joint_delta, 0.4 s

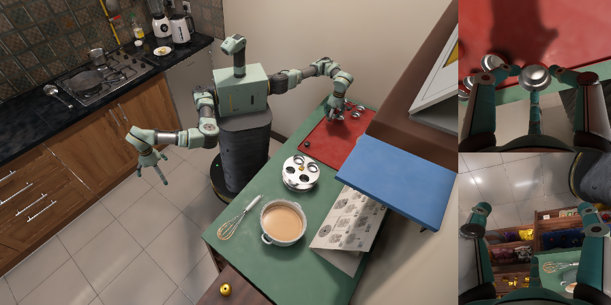R joints 98 -4 74 94 31 134 -51, 426 -484 189, 0 0 -100, 0 100 0, 142, tips 0 -82 147, 71 41 147, -71 41 147. L joints 103 118 -87 132 -134 133 -74, 169 519 95, 0 1 -100, 77 -64 0, 53, tips 0 35 146, 29 -17 146, -30 -17 146. Torso joints 245. Base. Camera 1110 -201 1069, -63 6 -77, 17 98 -6

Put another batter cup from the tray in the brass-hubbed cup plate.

L517305571539567570629485t500491498i490506497m511506497 B500500500
